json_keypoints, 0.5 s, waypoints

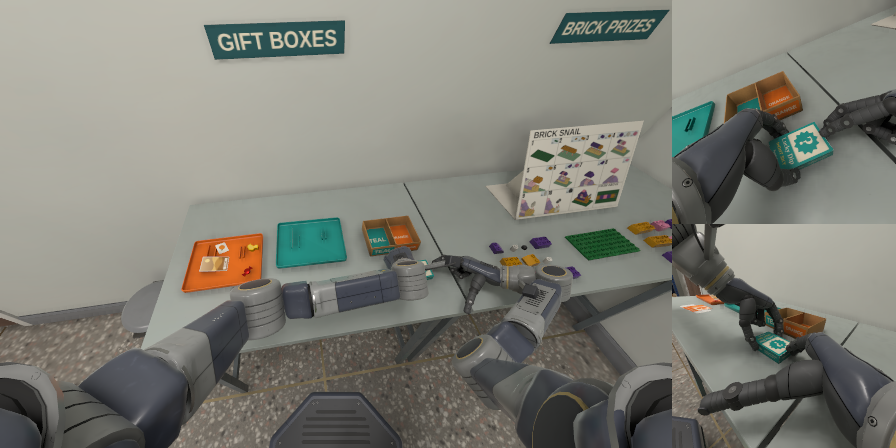R 444 -318 9, -11 64 -76, 80 52 31, 96, tips 86 -23 92, 18 106 124, 3 105 127, -9 38 59, -21 38 54. L 479 -217 17, 7 -34 -94, -99 -16 -2, 51, tips 15 -13 124, 24 -79 126, 7 -79 125, -10 -43 56, -22 -41 51. Base. Head 0 49. Camera 111 -2 648, 66 0 -75, 0 -100 0
{"right": {"points": [456.9, -394.4, 101.0, 397.2, -348.0, -8.8, 489.8, -288.2, 27.5], "thumb": [86.5, -23.4, 92.2], "index": [17.6, 105.7, 123.7], "middle": [3.1, 105.2, 126.6], "ring": [-9.5, 38.1, 59.3], "little": [-21.1, 38.1, 54.1]}, "left": {"points": [470.4, -176.4, 129.5, 444.0, -222.3, 16.1, 514.1, -211.2, 17.6], "thumb": [15.2, -12.9, 124.4], "index": [23.6, -79.1, 125.6], "middle": [6.9, -78.7, 124.8], "ring": [-9.8, -43.4, 55.9], "little": [-22.2, -41.4, 50.9]}, "base": [0.0, 0.0, 0.000], "head": [0.001, 0.849]}

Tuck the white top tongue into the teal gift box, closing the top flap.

{"right": {"points": [444.2, -398.0, 112.5, 392.6, -349.7, -0.4, 491.3, -300.3, 35.1], "thumb": [86.2, -23.1, 92.5], "index": [17.5, 104.4, 124.1], "middle": [7.4, 108.9, 123.7], "ring": [-9.7, 38.2, 58.9], "little": [-20.7, 38.1, 54.2]}, "left": {"points": [470.7, -176.4, 128.8, 451.7, -221.4, 15.7, 507.0, -212.6, 16.7], "thumb": [18.3, -45.0, 117.3], "index": [22.4, -64.3, 123.6], "middle": [5.6, -61.1, 119.8], "ring": [-9.9, -43.4, 56.5], "little": [-22.0, -41.5, 50.9]}, "base": [0.1, 0.0, 0.000], "head": [0.003, 0.849]}
